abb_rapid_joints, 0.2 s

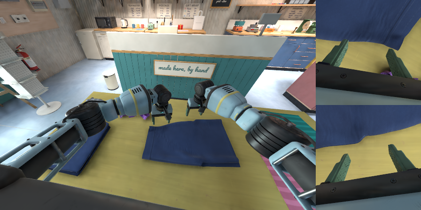R joints 95 11 -75 44 68 -83 19, 662 -151 863, 7 0 -100, -21 98 -1, 80. L joints 93 11 -79 67 71 -89 70, 567 51 862, 0 -1 -100, -27 96 -1, 80. Torso joints 449. Base. Head 9 43. Camera 171 12 1368, 72 11 -68, 15 -99 0
T_ROB_R: MoveAbsJ [95.2,11.0,-74.8,43.9,68.4,-82.8,19.5], vmax, fine, tool0;
T_ROB_R: g_MoveTo 80.4;
T_ROB_L: MoveAbsJ [92.8,11.1,-79.1,67.4,70.5,-88.8,70.2], vmax, fine, tool0;
T_ROB_L: g_MoveTo 80.3;
Set_torso [448.7];
Set_base [0.0,0.0,0.0];
Set_head [8.5,42.9];

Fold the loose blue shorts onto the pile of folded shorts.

T_ROB_R: MoveAbsJ [95.1,11.3,-74.8,44.7,68.4,-83.0,19.9], vmax, fine, tool0;
T_ROB_R: g_MoveTo 90.4;
T_ROB_L: MoveAbsJ [92.5,11.5,-79.2,69.3,70.3,-89.1,71.1], vmax, fine, tool0;
T_ROB_L: g_MoveTo 90.3;
Set_base [-0.1,0.0,0.0];
